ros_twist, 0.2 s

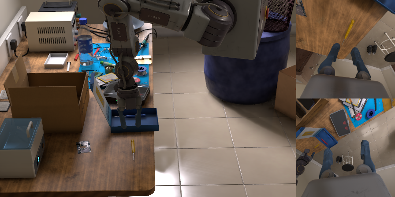R 407 -121 1080, 0 0 -100, 0 -100 0, 72. L 280 225 850, -10 18 -98, -88 -47 1, 28. Base. Camera -182 1458 1689, 27 -83 -50, -95 -30 -2

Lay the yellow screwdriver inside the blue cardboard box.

right_twist: {linear: {x: 0.000, y: 0.000, z: 0.000}, angular: {x: 0.00, y: 0.00, z: 0.00}}
right_gripper: {position: 0.072}
left_twist: {linear: {x: -0.019, y: 0.004, z: -0.086}, angular: {x: 0.05, y: 0.05, z: -0.24}}
left_gripper: {position: 0.028}
cmd_vel: {linear: {x: 0.000, y: 0.000}, angular: {z: 0.00}}
